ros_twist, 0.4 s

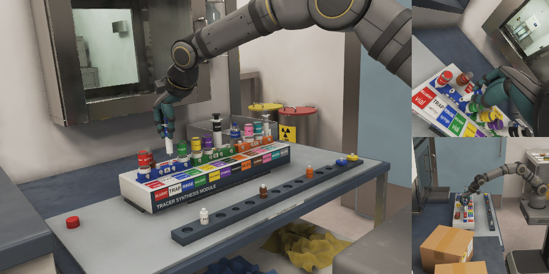R 655 132 947, -1 0 -100, 100 -1 -1, 7, tips 12 28 104, 20 44 105, 6 51 105. Base. Camera -69 567 1145, 77 -59 -25, -62 -78 -7

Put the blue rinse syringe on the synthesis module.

twist: {linear: {x: -0.001, y: 0.001, z: -0.004}, angular: {x: 0.00, y: 0.00, z: 0.00}}
gripper: {position: 0.000}
thumb: {thumb_x: 0.003, thumb_y: -0.003, thumb_z: 0.001}
index: {index_x: -0.002, index_y: 0.003, index_z: 0.000}
middle: {middle_x: 0.000, middle_y: 0.000, middle_z: 0.000}
cmd_vel: {linear: {x: 0.000, y: 0.000}, angular: {z: 0.000}}
